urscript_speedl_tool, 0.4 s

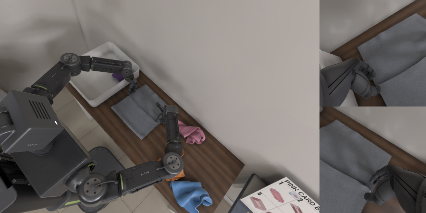R 110 982 402, -55 81 -23, 58 56 59, 28, tips 13 20 104, 18 59 105, 3 63 105, -11 60 102, -23 61 92. L -74 982 599, -23 80 -55, -58 -57 -59, 25, tips 13 -21 104, 17 -58 105, 3 -59 105, -11 -58 102, -23 -60 92. Base. Camera 1828, 11 89 45, 99 -13 0

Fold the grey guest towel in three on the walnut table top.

speedl(in_tool([0.017, 0.056, -0.073, -0.51, -0.30, -0.07]), a=5) # right
rq_move(156) # right
set_thumb([0.000, -0.002, 0.000]) # right
set_index([0.000, 0.003, 0.000]) # right
set_middle([0.003, -0.003, 0.000]) # right
set_ring([0.000, 0.002, 0.000]) # right
set_little([-0.001, 0.002, 0.000]) # right
speedl(in_tool([0.027, -0.057, -0.072, 0.53, -0.30, 0.08]), a=5) # left
rq_move(160) # left
set_thumb([0.000, 0.004, 0.000]) # left
set_index([0.000, -0.003, 0.000]) # left
set_middle([0.000, -0.002, 0.000]) # left
set_ring([0.000, -0.003, 0.000]) # left
set_little([0.000, -0.003, 0.000]) # left
set_base([0.000, 0.000, 0.000])
